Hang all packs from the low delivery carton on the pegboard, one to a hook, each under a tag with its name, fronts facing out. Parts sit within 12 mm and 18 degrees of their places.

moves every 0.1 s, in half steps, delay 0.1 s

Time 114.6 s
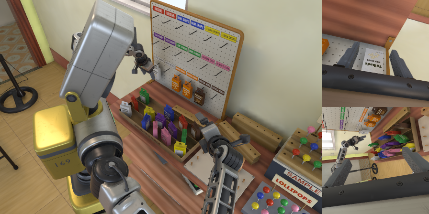C544 R539658386489547588544581462110e517644273 L480717535511599513427500568066e412638504

L472494391434500560500
L481496409449498546500
L491500433468498529500e550500502
L496502464485500514500
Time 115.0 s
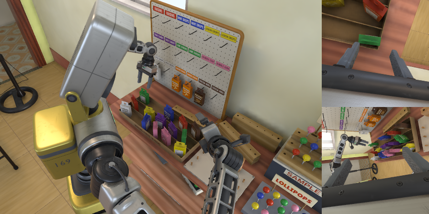C544 R539659386489547588544581462110e517643273 L474716514474593473427500568066e426638505

hold
hold
hold
L502522499499488498500
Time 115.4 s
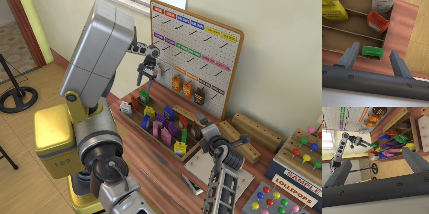C544 R539659386489547588544581462110e517643273 L474716511471591469427499568066e428638505

L504546498499478498500
L502558499500484500500
L503558501
L500552500
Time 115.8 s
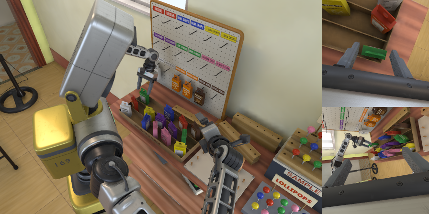C544 R539659386489547588544581462110e517643273 L474724511474591466420500560066e429641505

L500540500
L500520500
L500506500
L500500500
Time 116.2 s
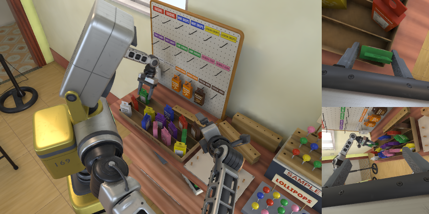C544 R539658386489547588544581462110e517643273 L474733511474591466420500560066e433645504

L500500500500498500486
hold
L500500500500500500500
hold
hold
